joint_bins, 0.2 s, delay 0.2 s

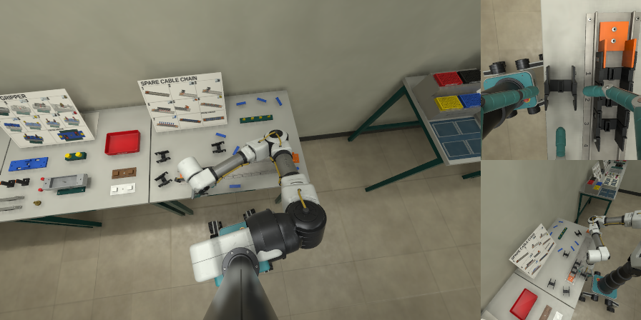R joints 61 15 -91 126 62 -100 149, 330 91 53, 0 0 -100, 77 -64 0, 74, tips 0 -44 199, 38 22 199, -37 21 199. Torso joints 446. Base. Camera 34 -20 1095, 34 -10 -93, -28 -96 0

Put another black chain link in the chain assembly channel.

125 128 125 125 123 131 126 108 128 128 128 128 128 128 128 128 128 128 128 128 128
